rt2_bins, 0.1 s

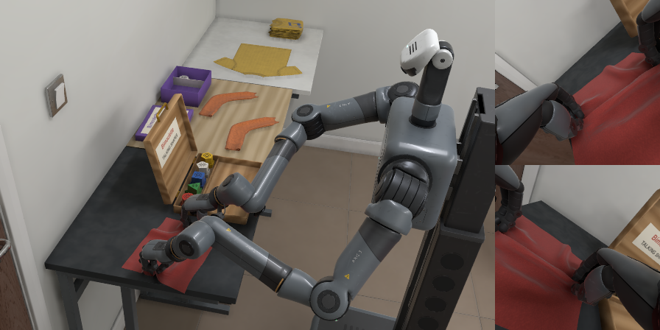R 618 142 15, 13 1 -99, 98 -13 12, 0, tips 17 42 121, 24 56 124, 6 55 123, -14 43 56. L 648 328 15, 12 -4 -99, -98 13 -13, 0, tips 17 -43 121, 24 -56 123, 6 -55 122, -14 -43 57. Base. Camera 181 1256 1102, 20 -79 -58, -96 -28 5

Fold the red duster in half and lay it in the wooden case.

0 128 128 136 128 128 128 255 128 128 128 128 128 128 128 128 128 128 128 128 128 128 136 128 128 128 255 128 128 128 128 128 128 128 128 128 128 128 128 128 128 128
